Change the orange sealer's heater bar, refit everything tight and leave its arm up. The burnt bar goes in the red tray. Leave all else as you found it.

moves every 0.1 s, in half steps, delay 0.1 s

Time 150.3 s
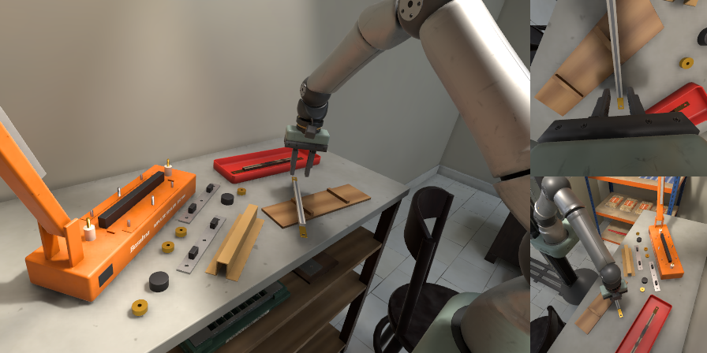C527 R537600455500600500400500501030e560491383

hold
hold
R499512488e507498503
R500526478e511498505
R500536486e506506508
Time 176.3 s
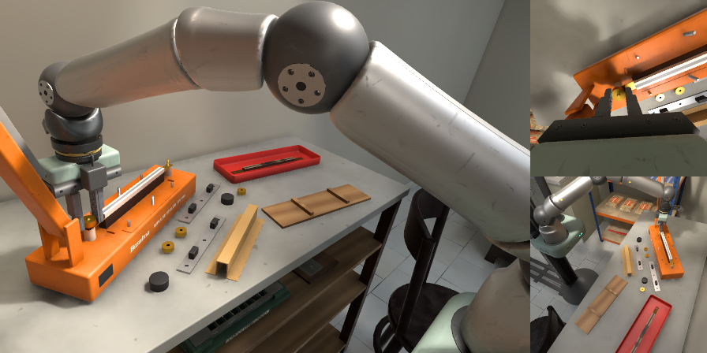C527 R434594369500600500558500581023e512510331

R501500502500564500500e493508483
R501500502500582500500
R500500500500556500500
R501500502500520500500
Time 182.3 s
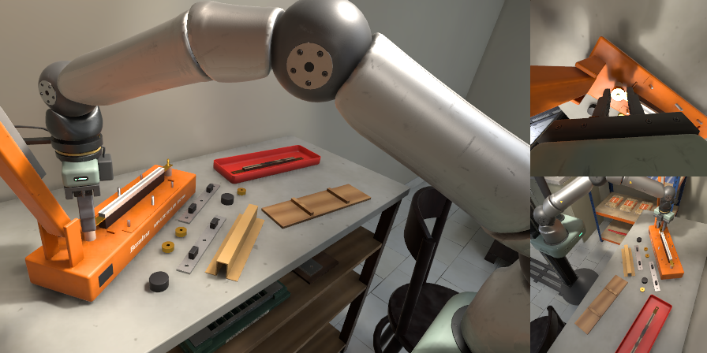C527 R434594369500600500448500585028e514508337

R500500500500396500500
R500500500500398500500e506496515
R500500500500398500500
R500500500500396500500
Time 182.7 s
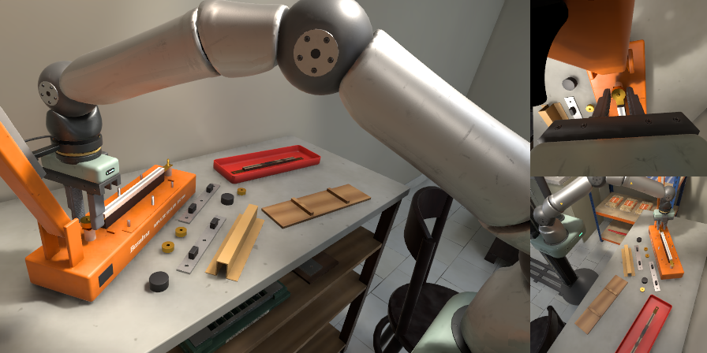C527 R434594369500600500402500522028e516507341

R500500500498396501500
R502500499498398501500
R500500500500406500500
R498498501500442500500
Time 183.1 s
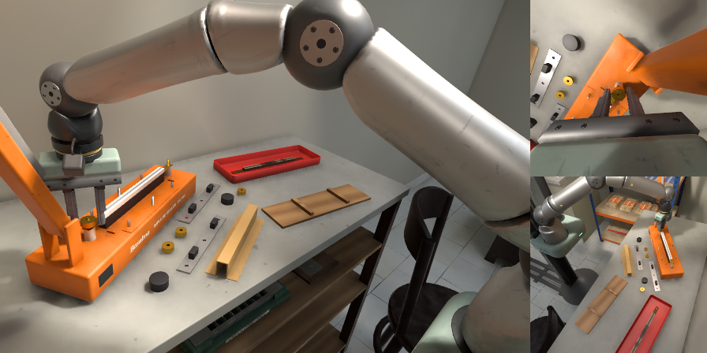C527 R434594369500600500416500446028e517507346

R499500498500488500471
R500500500500542500500
R500500500500584500500e493498476
R500500500500600500500
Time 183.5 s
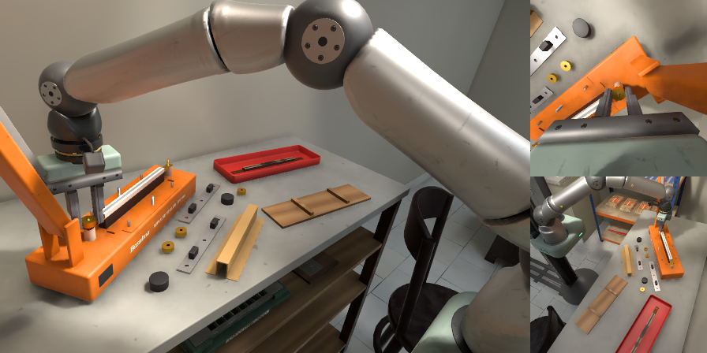C527 R434594369500600500423500436024e517507347

R500500500500602500500
R500500500500604500500
R500500500500604500500
R500500500500604500500
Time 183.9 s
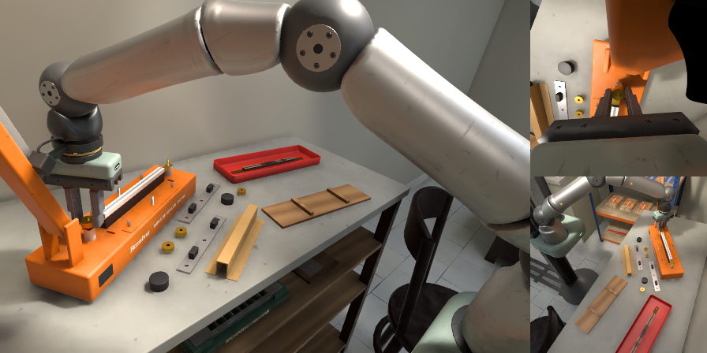C527 R434594369500600500400500499024e516507342

R500500500502602499500
R500500500502602499500e491508472
R500500500500604500500
R500500500500604500500
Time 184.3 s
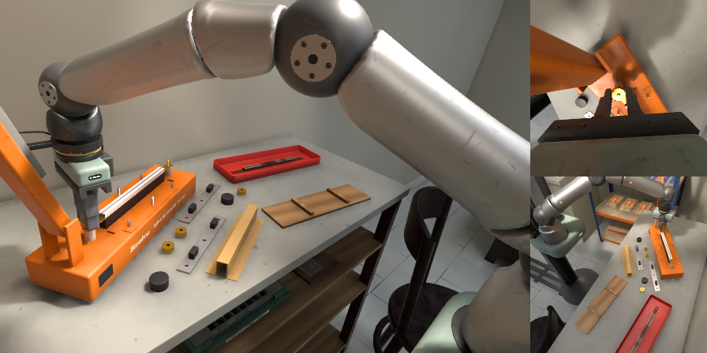C527 R434594369500600500437500577024e514508337

R500500500500604500500
R500500500500604500500
R500500500500602500500
R500500500500602500500
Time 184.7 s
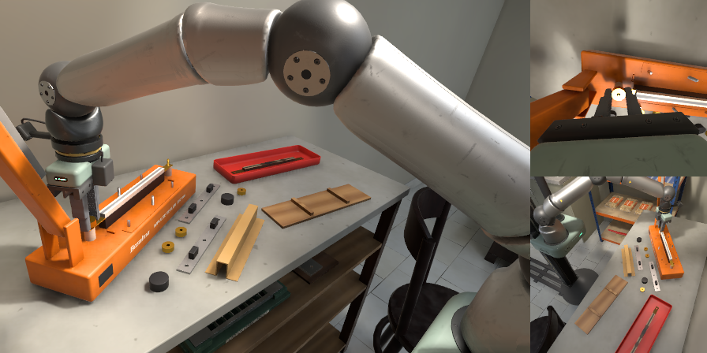C527 R434594369500600500502500600024e513509333

R500500500500604500500e491512477
R500502500500604500500
R500500500500596500500
R501500502500558500500
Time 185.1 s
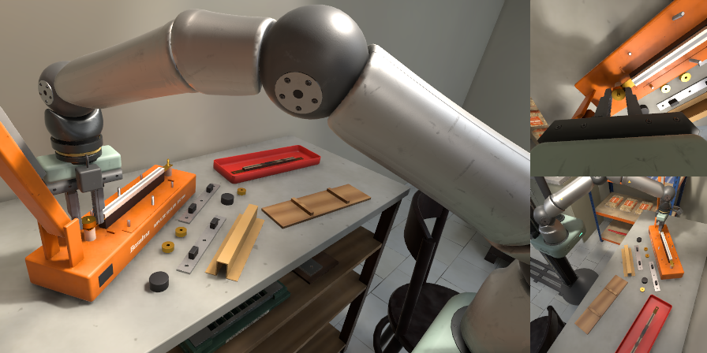C527 R434594369500600500579500561024e512511328

R501500502500520500500
hold
hold
R500500500500450500510
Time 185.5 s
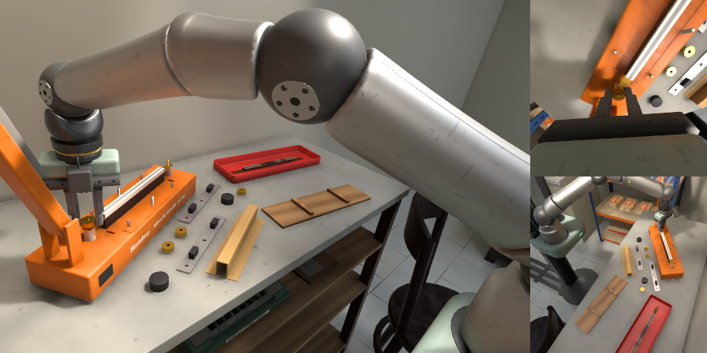C527 R434594369500600500592500538024e511512327

R501500502500402500505
R501500502500388500500
R499500498500386500500e503494515
R500500500500386500500
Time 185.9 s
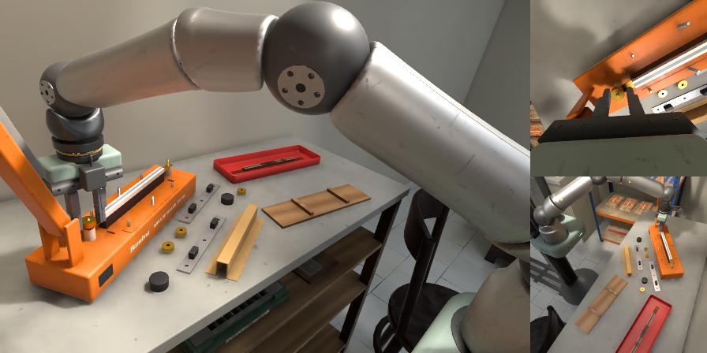C527 R434594369500600500556500583029e512510331

R500500500500386500500
R500500500500386500500
R499500498500386500500
R500500500500386500500
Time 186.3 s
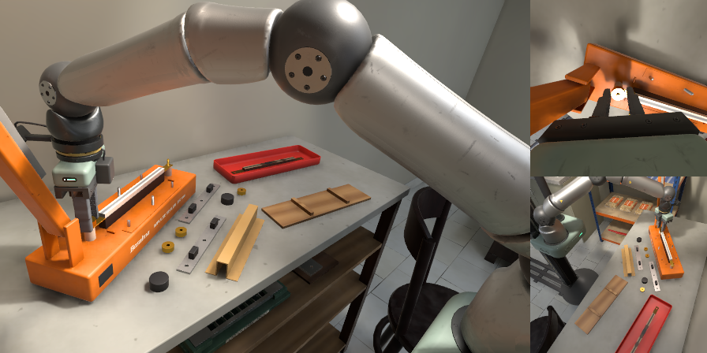C527 R434594369500600500472500596029e514508335

R501500502500388500500
R500500500500388500500e506496515
R499500498500394500500
R499498498500434500500
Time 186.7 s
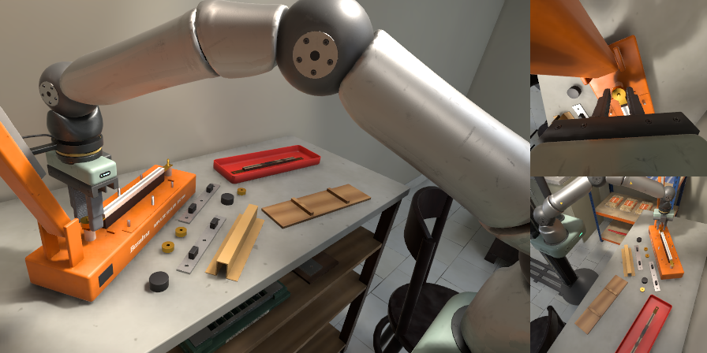C527 R434594369500600500408500540029e515507340

R501498502500486500471
R500500500500540500500
R500502500500582500500
R500502500500598500500
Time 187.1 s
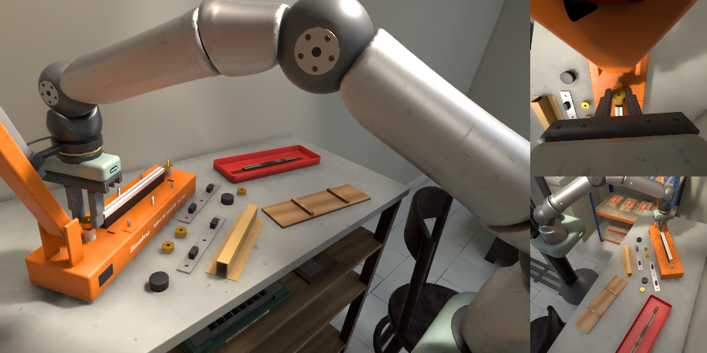C527 R434594369500600500403500525023e516507341

R500502500500598500500
R500502500500584500500
R500502500500568500500
R500502500500562500500
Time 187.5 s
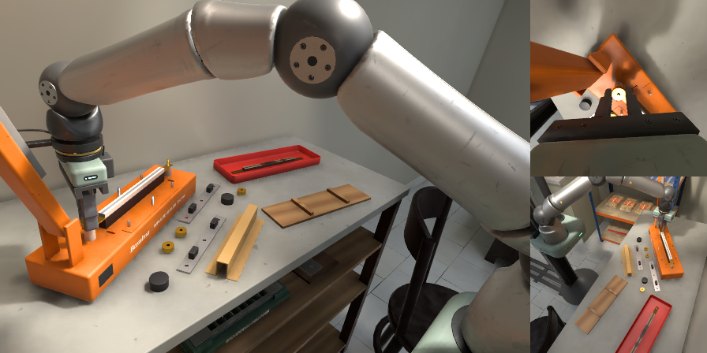C527 R434594369500600500443500582023e514508337

R500502500500560500500e495506482
R500502500500560500500
R500502500500558500500
R500502500500560500500
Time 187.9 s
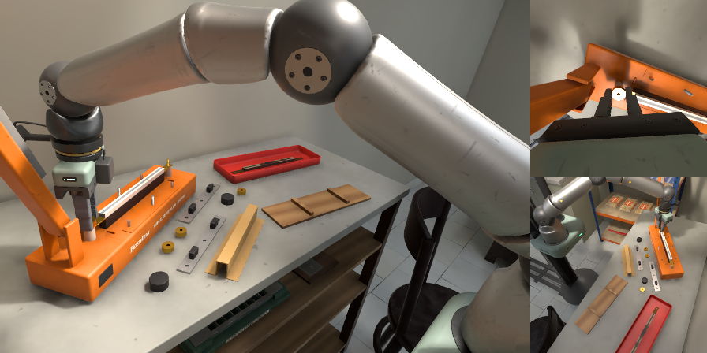C527 R434594369500600500487500599023e514509334

R500502500500560500500
R500502500500560500500
R500502500500560500500
R500500500500558500500
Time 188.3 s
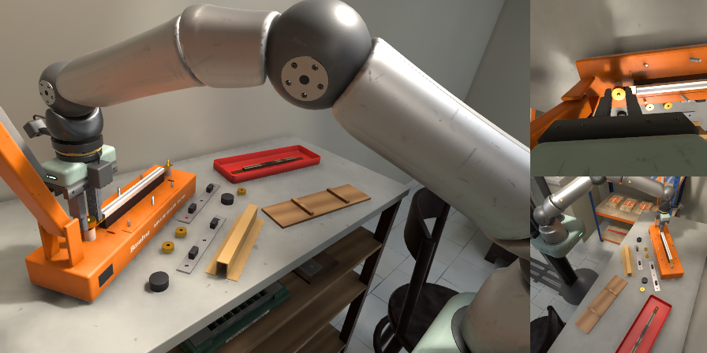C527 R434594369500600500533500595023e513509332

R500500500500558500500
R500500500500560500500
R499500503500562500500
R499500503500562500500e493510486
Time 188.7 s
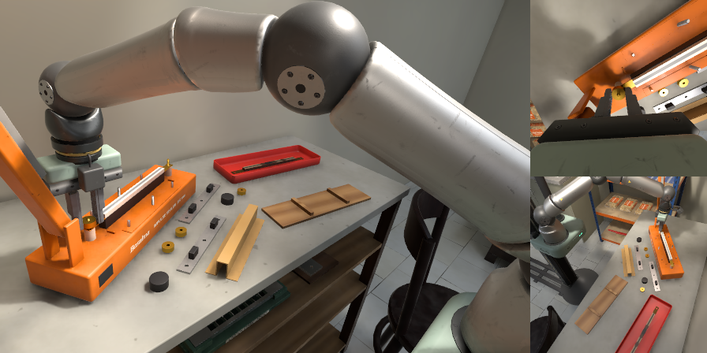C527 R434594369500600500570500571023e512510330

R500500500500490500500
hold
hold
hold
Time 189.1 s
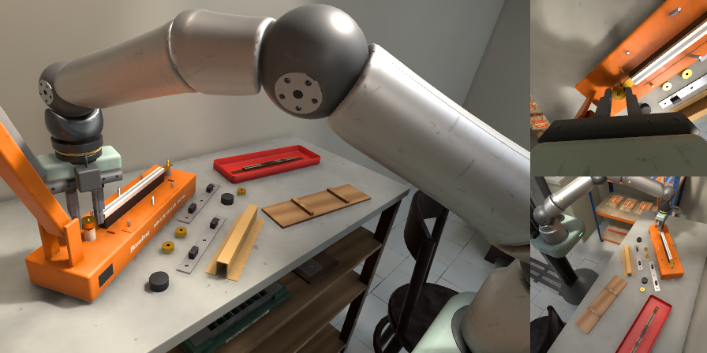C527 R434594369500600500576500565023e512511329

hold
R500500500500498500510
R500500500500498500507
hold
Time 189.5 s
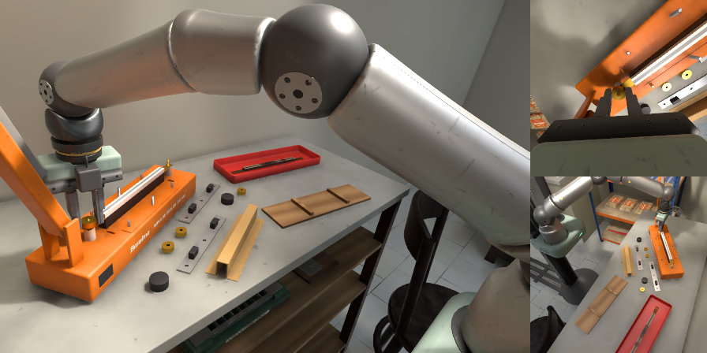C527 R434594369500600500575500566024e512511329

hold
hold
hold
R500482500
R502464503500498500500
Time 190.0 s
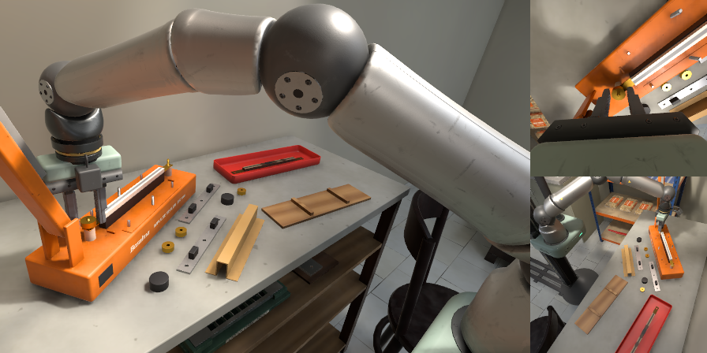C527 R434593368500600500575500566030e512511329

R514458517500486500500
R529466536500470500504
R547484558500462500500
R561502575500460500500
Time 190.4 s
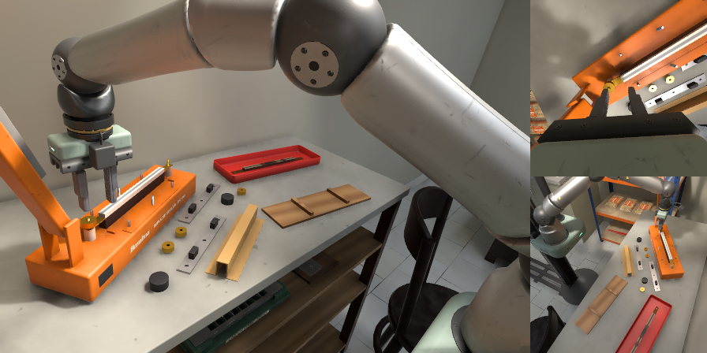C527 R439585374500600500564500577034e515505331

R565514582500460500500
R565518582500462500500
R563518583500462500500
R565518584500462500500
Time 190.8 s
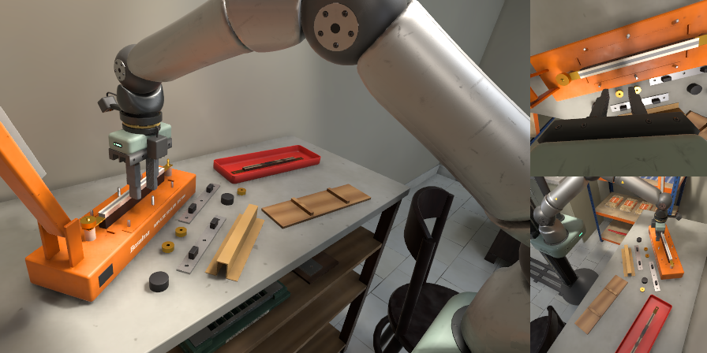C527 R451588390499600500541500591034e521499340

R565518582500462500500
R565520582502462499500
R565520582502462499500
R565520582500462500500
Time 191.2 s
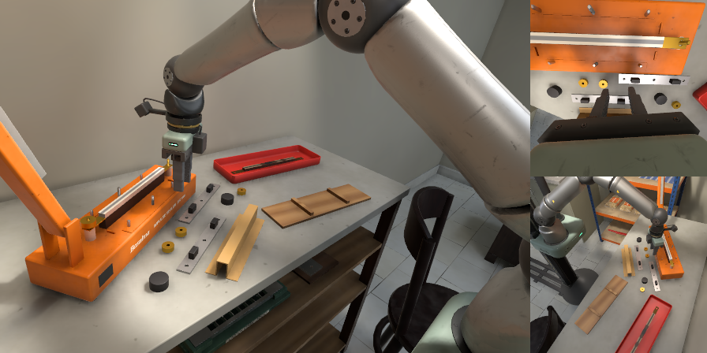C527 R468593410500600500509500600034e527496352

R565518582500462500500e523506552
R565520582500462500500
R565520582500462500500
R566520583500462500500
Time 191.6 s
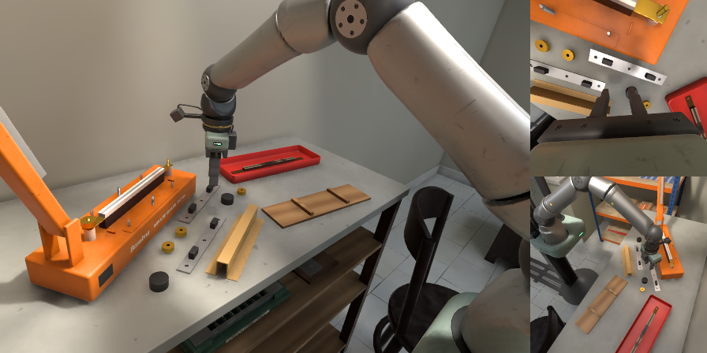C527 R483597429500600500480500598034e532497364

R561522579500462500500
R557524573500464500500
R544524555500470500500
R524522532500480500500
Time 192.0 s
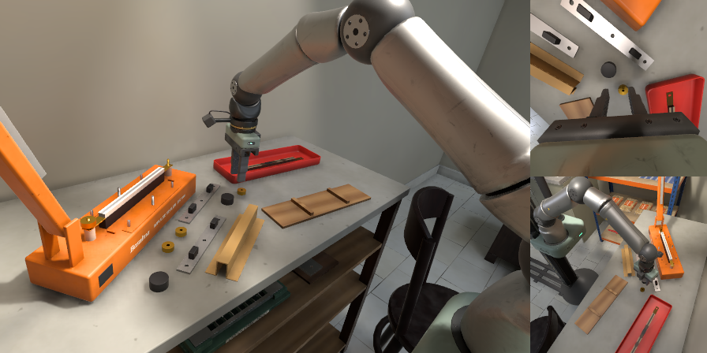C527 R495601444500600499456500590034e540502377

R509514513502490499500
hold
R500500500501500502500
hold
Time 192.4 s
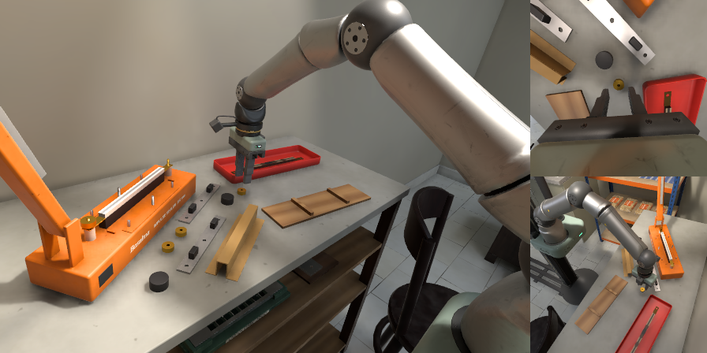C527 R498605448500600500447500585034e541504381

hold
hold
R500514500502500496500
R500528500504500492500
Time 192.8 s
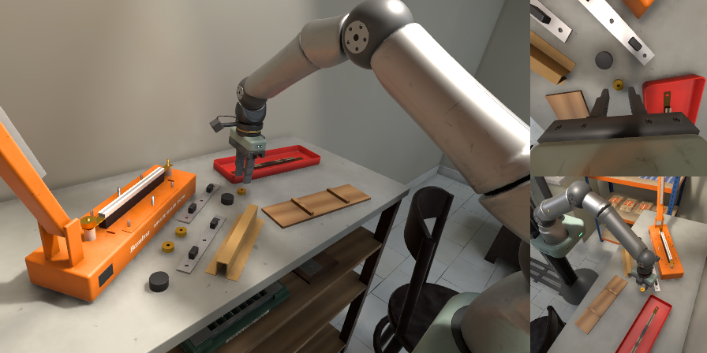C527 R498605448500600500447500585034e541504381

R499538498
R500538500502500496500
R501534502e486520500
R500526500e490514500
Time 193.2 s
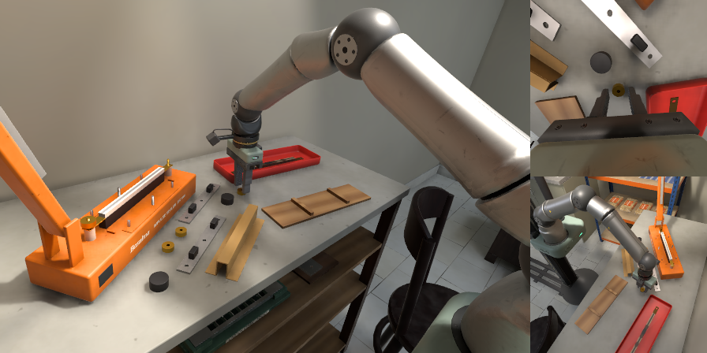C527 R498613448504600502447500585034e538508381

R503514501
hold
hold
R499500498500500500466
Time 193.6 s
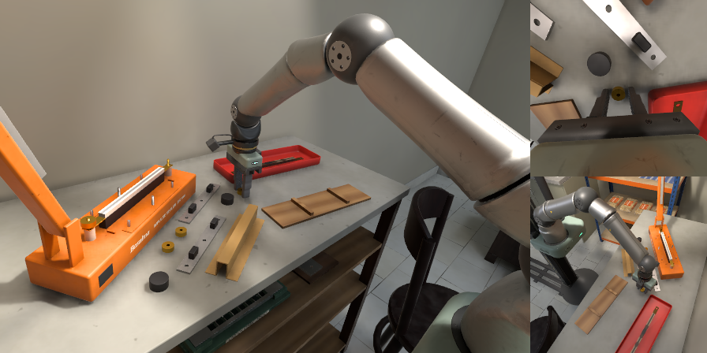C527 R499616448504600502447500585034e537510381

hold
hold
hold
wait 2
R497486499500494500500
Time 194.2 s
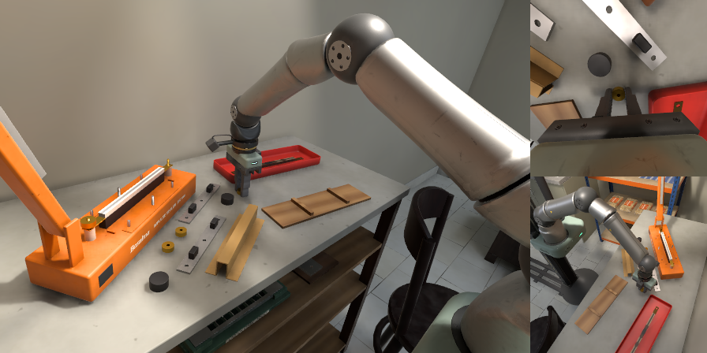C527 R499616448504600502447500585022e537510381

R490470500498486501500
R468458493499468503500
R448454484498450501500
R430452480498440501500
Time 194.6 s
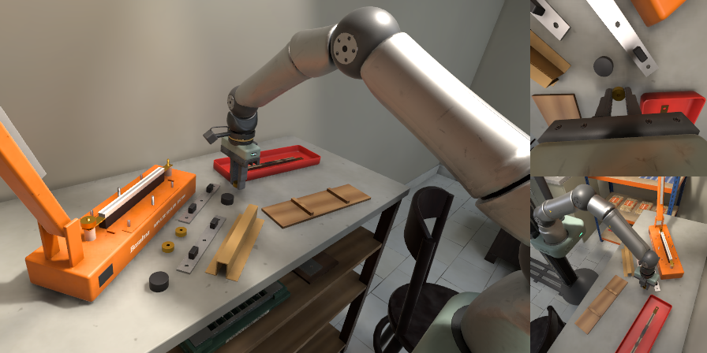C527 R494609447503600503432500574022e538508380

R422454478499436503500
R419454477499436503500
R419454477501436502500
R419456477501434502500
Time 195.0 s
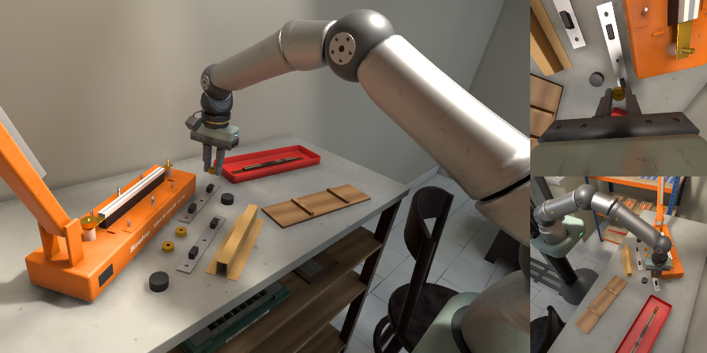C527 R476598442500600503406499533022e536509379

R418456476501434502500
R420462479501436502500
R426468483502438503500
R443484491502450503500
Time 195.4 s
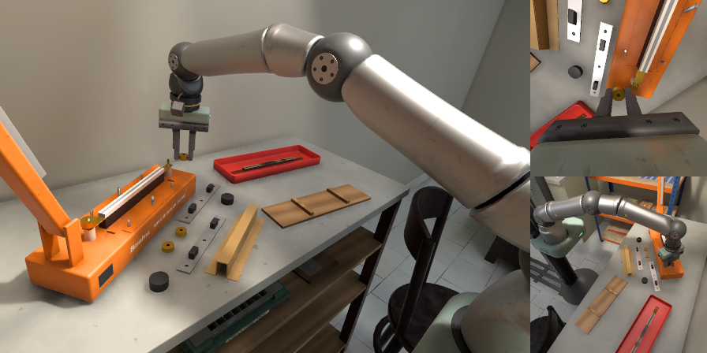C527 R459589437498600503401498483022e530517378

R462498494501466502500
R482504498500482500500
hold
hold
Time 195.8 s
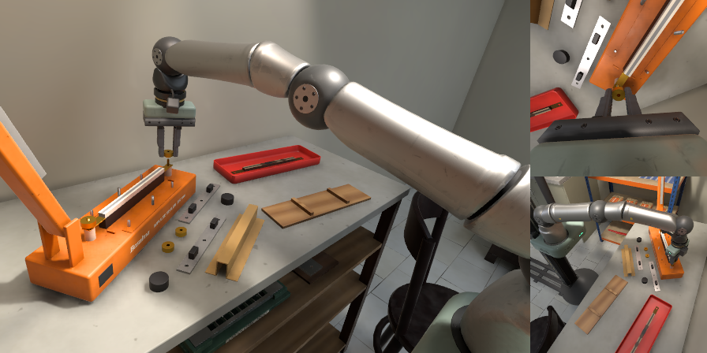C527 R452588436496600503408498461022e525529379

R501498502
hold
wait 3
R498502501
R498506501
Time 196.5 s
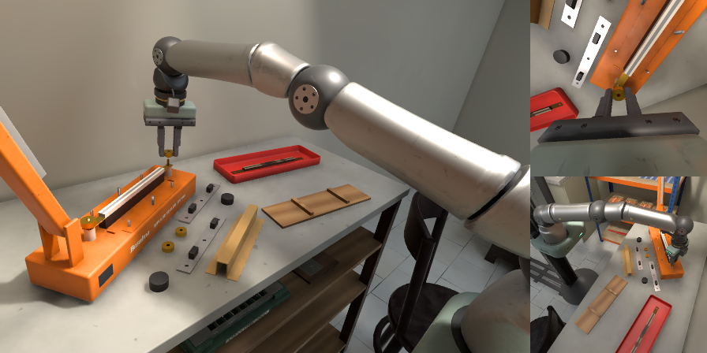C527 R452588436496600503408498462022e525529379

R500510500
R500510500
R500510500
R500512500
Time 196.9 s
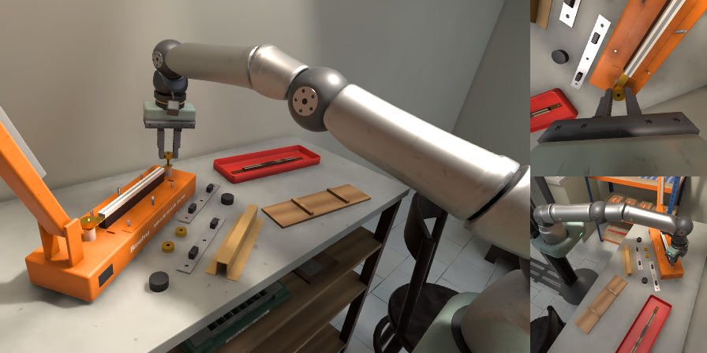C527 R452590437496600503408498462022e525530379

R500510500
R500510500
R500512500
R500512500
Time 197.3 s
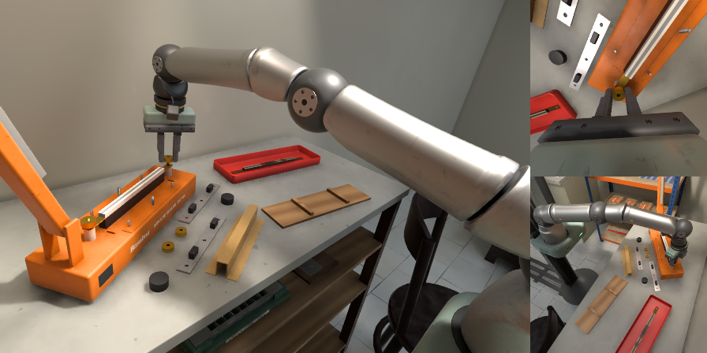C527 R451592437496600503408498462022e525530379

R500510500
R500508500
R500508500498500501500
R500500500500500500500
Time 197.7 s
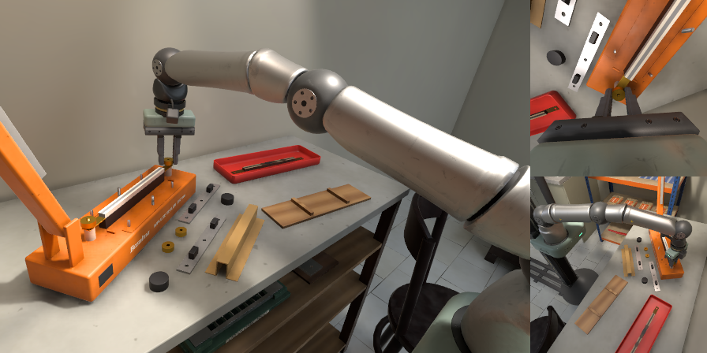C527 R451593437496600504408498462022e525531379

hold
hold
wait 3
R500500500498502501500
R500500500498516501500
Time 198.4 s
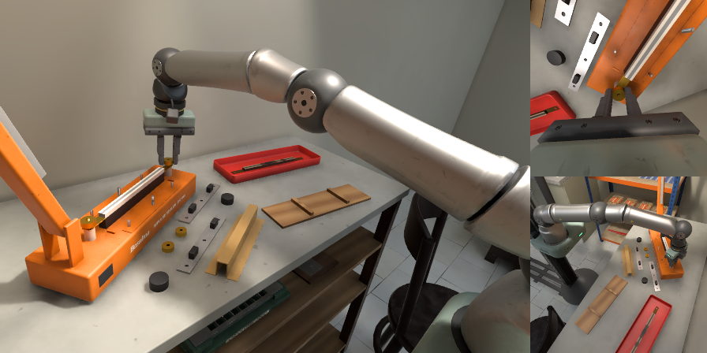C527 R451593437496600504408498462022e525531379

R500502500499536503500
R500502500496566505500
R500502500495594506500
R500502500493608504500
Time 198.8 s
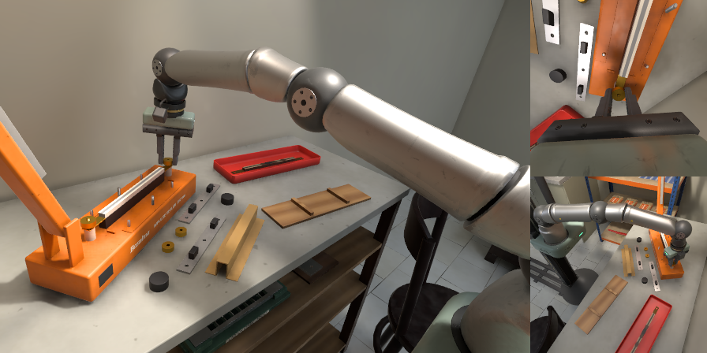C527 R451593437496600504400496499022e525530379

R500502500495610506500
R500502500496608505500
R500502500496610505500
R500502500496610505500
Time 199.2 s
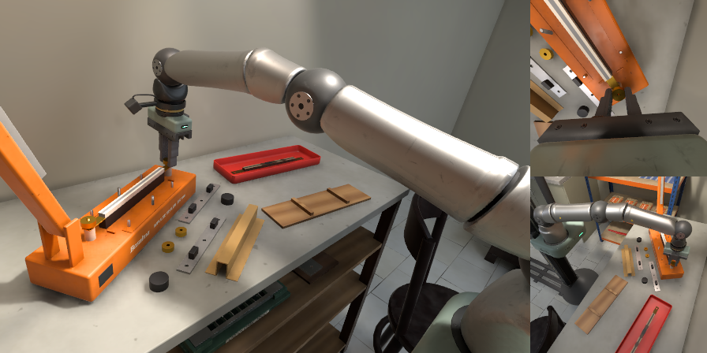C527 R451594437496600504432495574022e524530378

R500502500495610503500
R500502500495610503500
R500502500496610505500
R500502500496610505500
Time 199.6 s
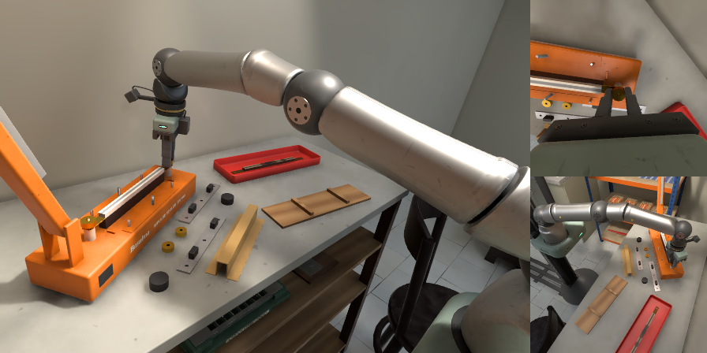C527 R451594436496600503510497599022e523531377

R500502500495608503500
R500502500493608504500
R500502500493610504500
R500500500493610504500
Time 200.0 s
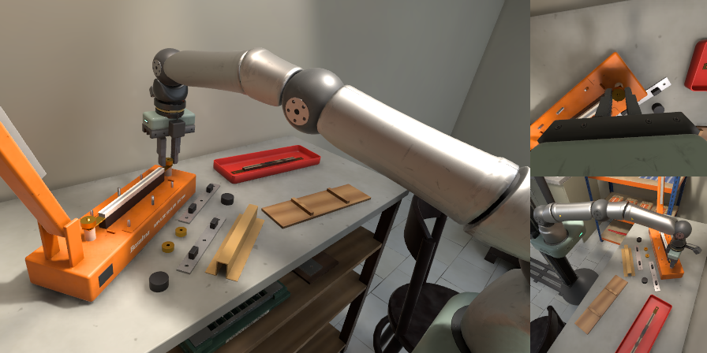C527 R451594436496600504581501559022e523530376

R500500500493608504500
R501500502495610506500
R501500502495610506500
R501500502495608506500
